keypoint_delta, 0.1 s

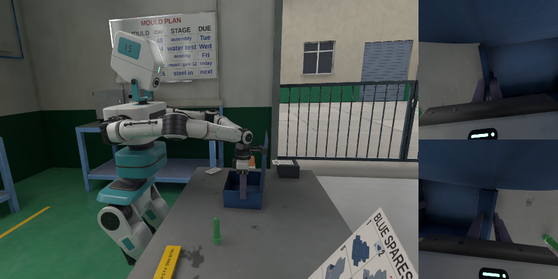R 132 479 951, 1 100 1, -19 1 -98, 30. L 169 529 1182, 2 100 1, -19 1 -98, 9. Base. Camera 544, -1 23 97, 100 4 0

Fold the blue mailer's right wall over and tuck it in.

R501513500497501492500501504 L501508499499499512496499494 B500500500
